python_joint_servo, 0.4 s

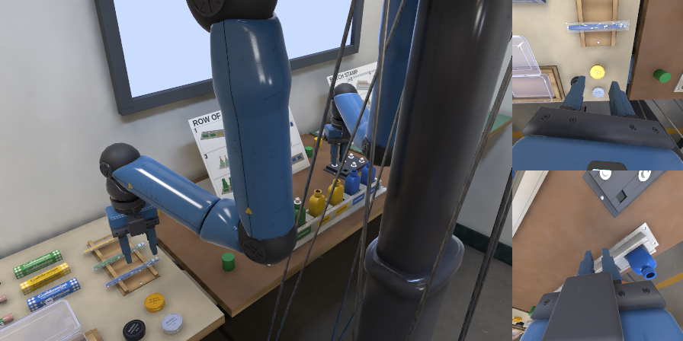R joints 36 -4 104 1 -101 -2, 352 -407 108, 0 1 -100, -55 -84 -1, 19. L joints 20 -13 120 0 -107 147, 334 308 149, 1 0 -100, -22 -97 0, 45. Torso joints 831. Base. Camera -326 531 710, 66 -57 -49, -66 -75 -2
right.servo_j([0.622, -0.062, 1.815, 0.011, -1.756, -0.043])
right.gripper.move(0.019)
left.servo_j([0.351, -0.226, 2.097, 0.001, -1.866, 2.565])
left.gripper.move(0.045)
torso.move(0.831)
base.move(0.000, 0.000, 0.000)

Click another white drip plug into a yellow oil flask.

right.servo_j([0.785, 0.170, 1.436, 0.003, -1.603, -0.208])
